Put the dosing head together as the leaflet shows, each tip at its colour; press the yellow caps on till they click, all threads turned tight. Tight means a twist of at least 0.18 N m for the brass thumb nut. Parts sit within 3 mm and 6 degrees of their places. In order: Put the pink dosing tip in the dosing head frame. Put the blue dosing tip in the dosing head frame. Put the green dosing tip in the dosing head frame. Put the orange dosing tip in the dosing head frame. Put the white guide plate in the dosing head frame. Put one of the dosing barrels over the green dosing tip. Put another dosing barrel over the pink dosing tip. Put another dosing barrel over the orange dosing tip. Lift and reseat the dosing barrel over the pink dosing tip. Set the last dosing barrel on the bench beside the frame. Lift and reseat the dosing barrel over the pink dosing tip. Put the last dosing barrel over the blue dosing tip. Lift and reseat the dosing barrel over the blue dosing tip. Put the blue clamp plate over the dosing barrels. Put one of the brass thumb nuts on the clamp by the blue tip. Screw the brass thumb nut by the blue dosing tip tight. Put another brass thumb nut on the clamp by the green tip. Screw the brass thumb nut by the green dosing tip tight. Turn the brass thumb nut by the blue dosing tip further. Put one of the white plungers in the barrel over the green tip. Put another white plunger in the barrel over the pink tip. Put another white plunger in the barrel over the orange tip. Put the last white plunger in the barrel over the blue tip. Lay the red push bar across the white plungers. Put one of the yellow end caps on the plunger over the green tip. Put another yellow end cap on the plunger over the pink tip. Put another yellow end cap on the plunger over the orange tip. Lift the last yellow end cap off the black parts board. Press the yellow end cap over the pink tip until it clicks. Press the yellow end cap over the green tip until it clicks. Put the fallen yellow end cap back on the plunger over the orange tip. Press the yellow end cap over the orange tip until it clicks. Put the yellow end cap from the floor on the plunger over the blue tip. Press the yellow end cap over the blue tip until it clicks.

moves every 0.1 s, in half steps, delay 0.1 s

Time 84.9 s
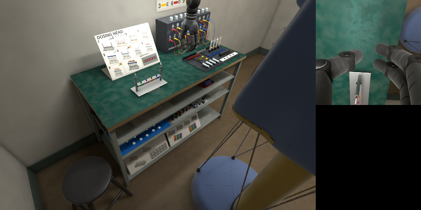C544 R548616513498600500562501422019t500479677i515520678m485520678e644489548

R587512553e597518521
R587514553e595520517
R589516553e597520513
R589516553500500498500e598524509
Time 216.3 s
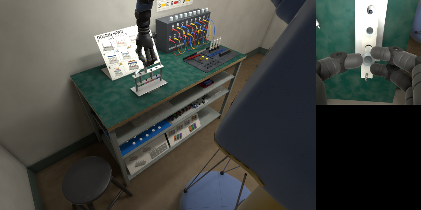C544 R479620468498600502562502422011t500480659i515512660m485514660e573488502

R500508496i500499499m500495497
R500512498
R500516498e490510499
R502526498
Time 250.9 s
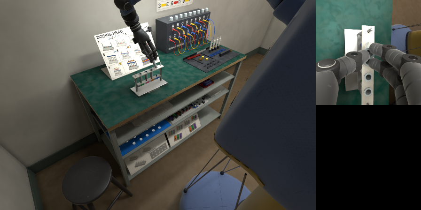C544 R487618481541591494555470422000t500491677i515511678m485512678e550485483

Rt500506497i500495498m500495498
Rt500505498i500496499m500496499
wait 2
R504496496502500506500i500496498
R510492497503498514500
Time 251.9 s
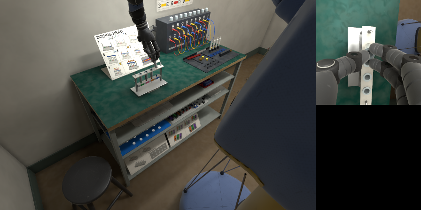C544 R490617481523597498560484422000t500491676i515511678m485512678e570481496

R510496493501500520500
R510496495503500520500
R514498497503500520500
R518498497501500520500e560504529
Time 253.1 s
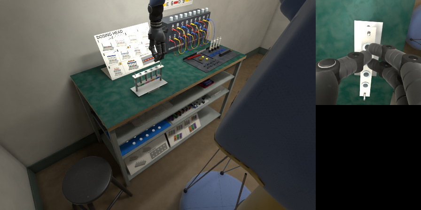C544 R495617480500600500562500422000t500495674i515509677m485509677e590481506

R486478507t500490502i500507501m500507501
R469480522t500485502i500511501m500511501
R450490537t500487502i500510501m500510501
R437506547e455518490
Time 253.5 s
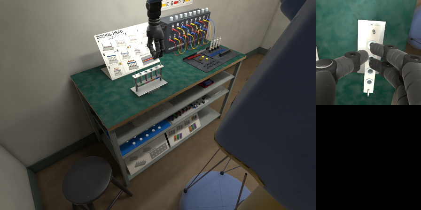C544 R489613484500600500562500422010t500483676i515516678m485516677e586481504

R435518549e449524489
R442526543e450532493
R454530534e458532496
R473530521
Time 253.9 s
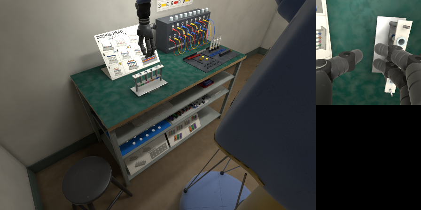C544 R476618495501600499562499422019t500478677i515520678m485520678e575486502

R488526507
R496512502
hold
R500498496
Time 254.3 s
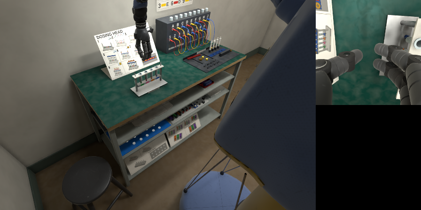C544 R473623498500600500562500422019t500478677i515520678m485520678e573489502

hold
hold
hold
Rt500496501i500504501m500504501
Rt500480506i500521506m500520506
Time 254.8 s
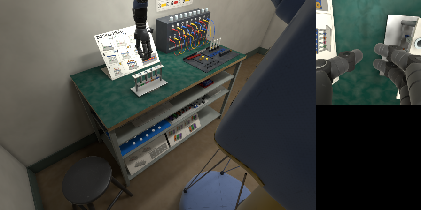C544 R473623497500600500562500422020t500478677i515520678m485521678e573489502

Rt500456506i500545506m500544506
Rt500445501i500560500m500554501
Rt500452495i500547495m500551494
Ri500530493
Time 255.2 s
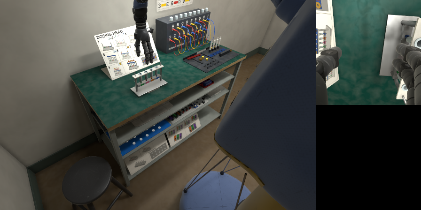C544 R473623497500600500562500422131t500423681i515578682m485575682e573489503

Rt500485495i500513496
hold
hold
R504484492t500507500i500491500m500491500
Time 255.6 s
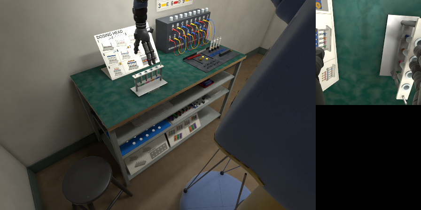C544 R473623497500600500562500422152t500408677i515590678m485590678e573489503

R511470487t500512500i500488500m500488500
R527460475t500512500i500489500m500488500
R544460460t500509499i500490499m500489499
R559466449t500506500i500489500m500489500e544474506
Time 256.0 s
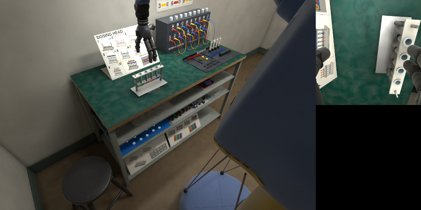C544 R479616492500600500562500422131t500422677i515576679m485575678e580484503

R565476445t500506500i500489500m500488500e546478509
R561490445t500506500i500489500m500488500e537490512
R551506453t500507500i500489500m500488500e527500514
R532520472t500508500i500489500m500488500e509512511
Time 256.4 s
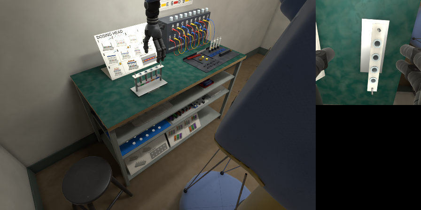C544 R492614481499600501562501422109t500430677i515562678m485561678e589480505

R513524487t500508500i500489500m500488500e499518510
R502514494t500509500i500488500m500488498
R500502496t500509499i500488496m500488492
Rt500509500i500488491m500488487
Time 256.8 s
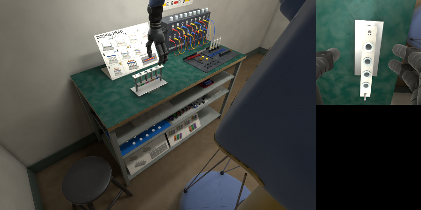C544 R494618480500600500562500422084t500440677i515548677m485545675e589482506

Rt500509500i500488485m500488485
Rt500510499i500489486m500489490
Rt500512493i500490491m500489495
Rt500512487i500490496m500491498
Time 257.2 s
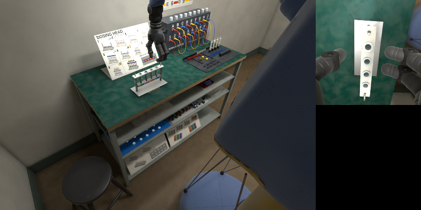C544 R494618480500600500562500422056t500453675i515533661m485530661e589482506

Rt500512484i500491499
Rt500511488i500494499m500494499
Rt500509494i500495500m500495500
Rt500507498i500495500m500496500
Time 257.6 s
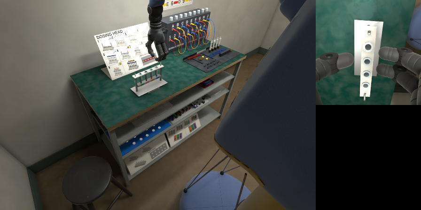C544 R494618480500600500562500422033t500468659i515524660m485523660e589482506

Rt500505500
Rt500505500
Rt500506500
Rt500505500
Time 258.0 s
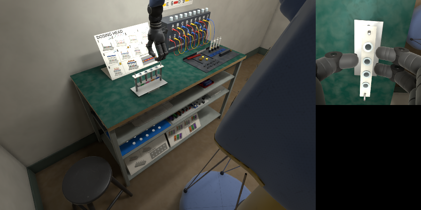C544 R494618480500600500562500422023t500474658i515520660m485521660e589482506

Rt500501500i500499500m500499500
Rt500500501i500500499
R500498498t500501500i500501500m500500501
R500514498t500502500i500501500m500501500
R500536496
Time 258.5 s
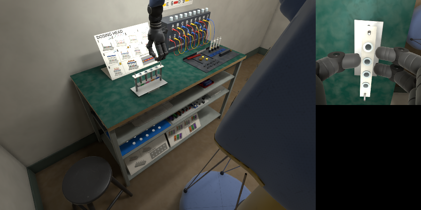C544 R494619480500600500562500422020t500477659i515520660m485520660e588483506

R500548496
R500550498
R500540498e487528509
R500528496m500499500e492518506
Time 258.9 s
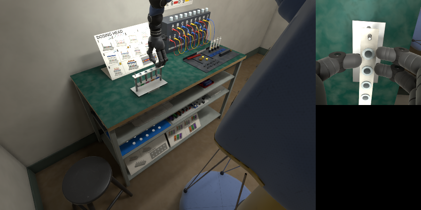C544 R494630480501600500562499422020t500478659i515521660m485521660e585489508

R500514496e494514504
R500508496e498512504
R500504498e500508504
hold
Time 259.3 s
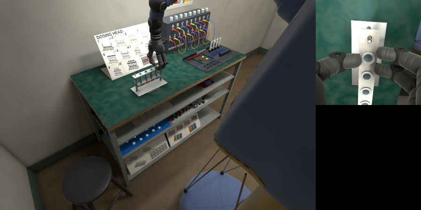C544 R494633480500600500562500422020t500478659i515521660m485520660e584491509

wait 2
Rt500505500i500495500m500495500
hold
Ri500495500m500495500
R500498496t500499499i500495500m500499500
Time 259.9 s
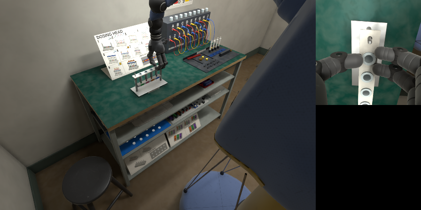C544 R494633480500600500562500422013t500481659i515517660m485517660e584491509

Ri500495500
Ri500495500m500500499
Rt500502499i500500499m500498499
Rt500504499
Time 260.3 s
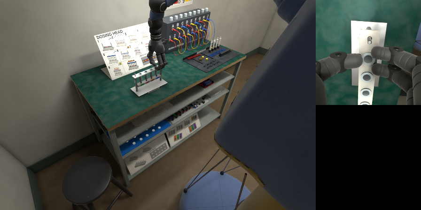C544 R494633480500600500562500422012t500479658i515512660m485516660e584491509

hold
Rm500497499
Ri500499500
Rt500503499
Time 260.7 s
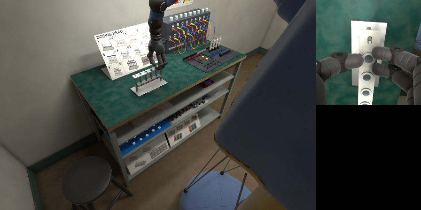C544 R494633480500600500562500422012t500481659i515514660m485517660e584491509

hold
Rm500496498
R500494496
R500490496
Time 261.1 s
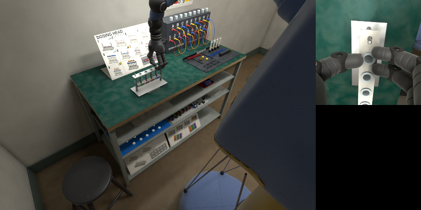C544 R494633480500600500562500422012t500481659i515514660m485516660e584491509

R500482496
R500474498
R498466498
R498462498
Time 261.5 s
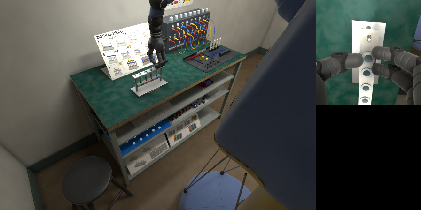C544 R494628480500600500562500422012t500480659i515514660m485516660e586488508

R500456498
R500456496e512476493
R500462496e508480492
R498468496e506486496
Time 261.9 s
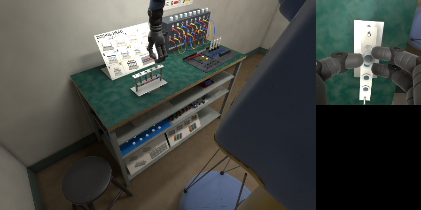C544 R494619480500600500562500422012t500480659i515514660m485516660e589483506

R500480498e504494498
R502490496
R507496488
R515496479
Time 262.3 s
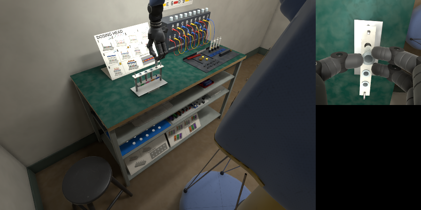C544 R495617479500600500562500422012t500480659i515514660m485516660e590481506

R526496465
R535496454
R539498446e514496505
R541498444e514494503
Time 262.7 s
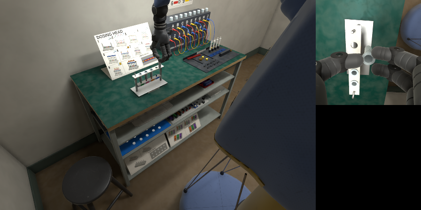C544 R502616470500600500562500422012t500480659i515514660m485516660e592480506

R539498448e512498503
R532498456e510500505
R522498471e506500504
R513498481
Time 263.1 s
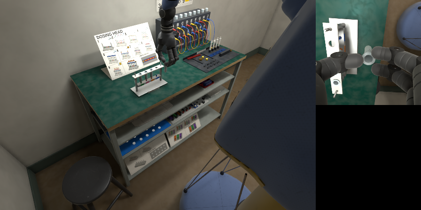C544 R509616461500600500562500422012t500480659i515514660m485516660e594479506

hold
hold
R494498506
R487498513
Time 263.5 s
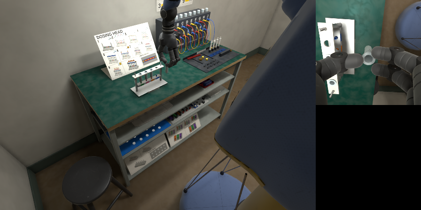C544 R509616461500600500562500422012t500480659i515514660m485516660e594479506

R477498527
R466498538
R459498546e486506497
R457498550502502498500
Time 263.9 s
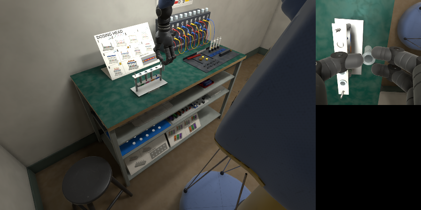C544 R502617470501600499562499422012t500480659i515514660m485516660e592480506

R461496546
R468498538
R479498527
R485496515
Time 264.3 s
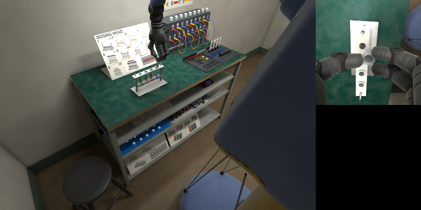C544 R495617479502600500561499421012t500480659i515514660m485516660e589481506

R494496506
hold
hold
hold
R498498496502500500500
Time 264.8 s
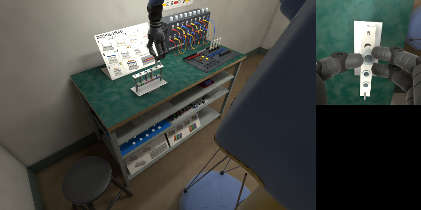C544 R494616480501600500562500421012t500480659i515514660m485516660e588481506

R496500494
R498506496502500500500
R500512498
R500512496
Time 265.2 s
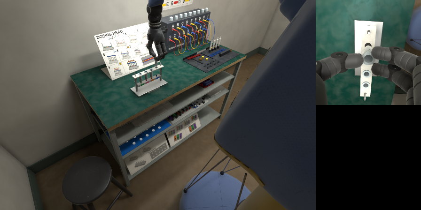C544 R494618480501600502562501421012t500480659i515514660m485516660e587482506

R500510496
R500508496e494504500
R500508498
R500510498
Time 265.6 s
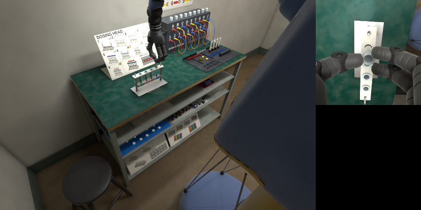C544 R494621480501600502562501421012t500480659i515514660m485516660e586483505

R500516496
R500524496i500498499
R502536496m500498500
R502540498
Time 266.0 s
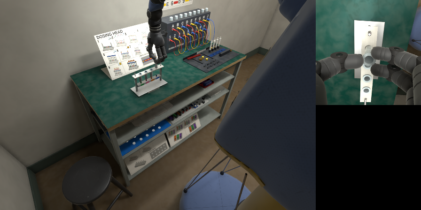C544 R494624480501600502562501421010t500482658i515513660m485515660e585486507

R500524498
R500516496m500497499
R500508494
R500502494
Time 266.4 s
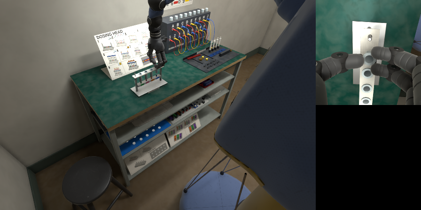C544 R494630480501600502562501421010t500482658i515513660m485515660e583489508

R500500496t500503499
hold
hold
hold
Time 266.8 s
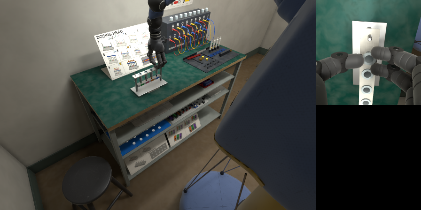C544 R494631480501600502562501421010t500481658i515513660m485515660e583490508

hold
hold
R500496498
R500492498
R500486498m500497498
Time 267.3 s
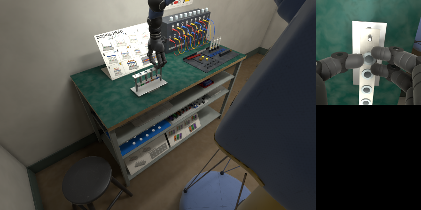C544 R494630480501600502562501421010t500481658i515513660m485515660e583489508

R500478498
R500470496
R500466496e504480492
R500464498
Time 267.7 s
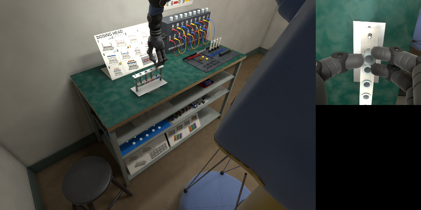C544 R494625480501600502562501421010t500482658i515513660m485515660e585486507

R500468496
R500476496
R500484498500500498500
R500490498
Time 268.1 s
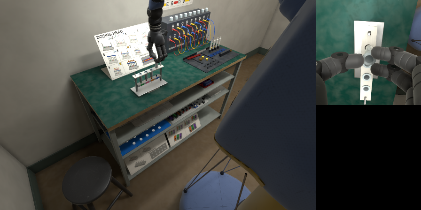C544 R494620480501600502562500421010t500482658i515513660m485515660e586483506

R500494498
hold
hold
hold
R500498496500500504500
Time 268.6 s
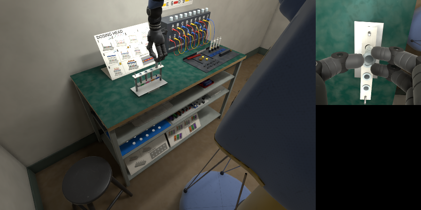C544 R494619480502600502562500421010t500482658i515513660m485515660e586482505

R500498496500500506500
R502500498
R502504498500500502500
R500506496
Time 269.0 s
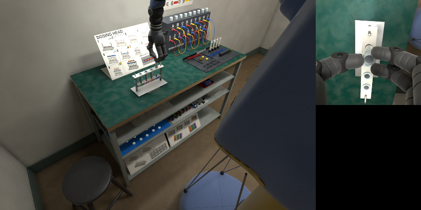C544 R494620480499600501561502421010t500482658i515513660m485515660e589483507

R500506496
R500510496
R500516496
R500524496
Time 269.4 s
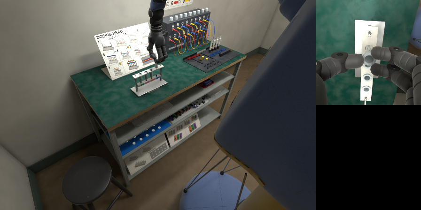C544 R494622480498600501561502421010t500481658i515513659m485514659e588485507

R500536498m500498500
R498530498e488520503
R500524496
R502516496t500502499
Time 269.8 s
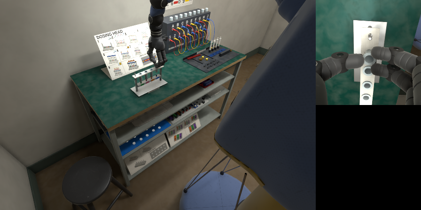C544 R494629480499600501562502421010t500482658i515513660m485515660e586489508

R502510498
hold
R500500496
hold
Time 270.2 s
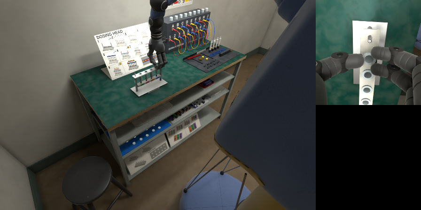C544 R494631480499600501561502421010t500482658i515513660m485515660e585490509

hold
hold
hold
R500498498
hold
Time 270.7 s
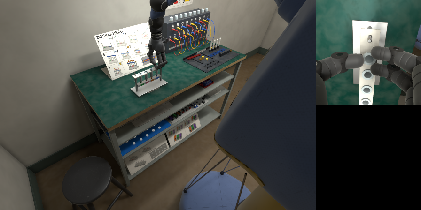C544 R494631480499600501562502421010t500482658i515513660m485515660e585490509

R500500498
R498502498
R498502498
R500502498
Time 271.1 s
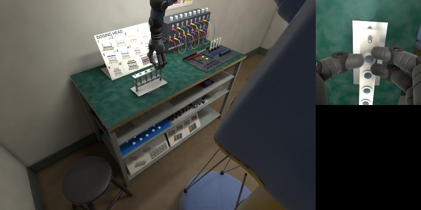C544 R494632480499600501562502421010t500482658i515513660m485515660e585491509

hold
R500500496
R500500496
hold
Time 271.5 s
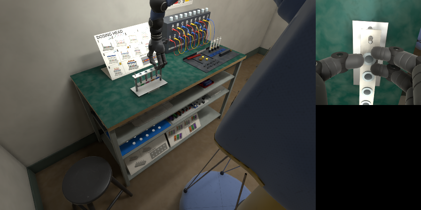C544 R494633480499600501561502421010t500482658i515513660m485515660e585491509

R500500498
hold
hold
hold
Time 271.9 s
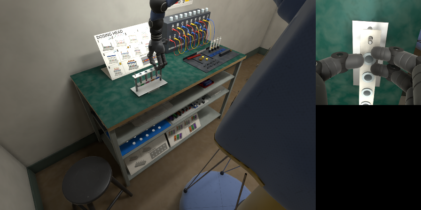C544 R494633480499600501562502421010t500482658i515513660m485515660e585491509

hold
hold
Rt500501499m500498499
R500496496t500501500i500499500m500499500
